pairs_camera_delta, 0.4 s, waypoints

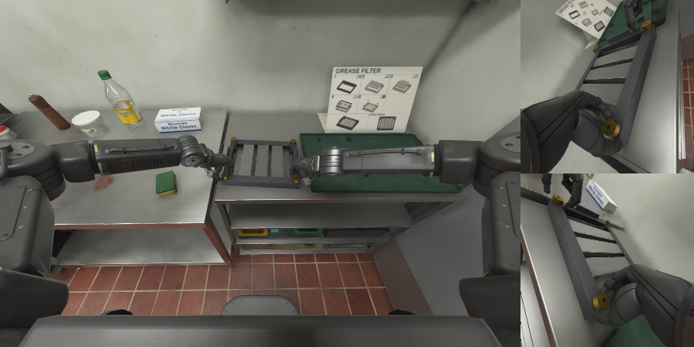R 142 17 661, -1 61 79, -48 -69 53, 25, tips 13 19 105, 20 56 105, 5 56 105, -8 34 55, -18 33 50. L -137 6 669, -4 66 75, -64 56 -53, 37, tips 13 -15 104, 20 -64 105, 6 -64 106, -8 -34 53, -18 -33 47. Base. Head 0 50. Camera 575, 0 -63 -77

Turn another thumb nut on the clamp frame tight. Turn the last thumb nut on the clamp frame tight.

R: position x=+0 y=+1 z=+1 rotation rx=+0.0 ry=-0.3 rz=-0.2 grip=-21 thumb thumb_x=+3 thumb_y=+27 thumb_z=-9 index index_x=-2 index_y=-12 index_z=-4 middle middle_x=-1 middle_y=-11 middle_z=-5 ring ring_x=+0 ring_y=+0 ring_z=-3 little little_x=+0 little_y=+0 little_z=-2 | L: position x=+1 y=-1 z=+2 rotation rx=+5.2 ry=-33.0 rz=-42.7 grip=-7 thumb thumb_x=+0 thumb_y=-6 thumb_z=+0 index index_x=+0 index_y=+5 index_z=+0 middle middle_x=+0 middle_y=+5 middle_z=+0 ring ring_x=+0 ring_y=+0 ring_z=+2 little little_x=+1 little_y=+0 little_z=+3 | base forward=+0 left=+0 turn_left=+0.0
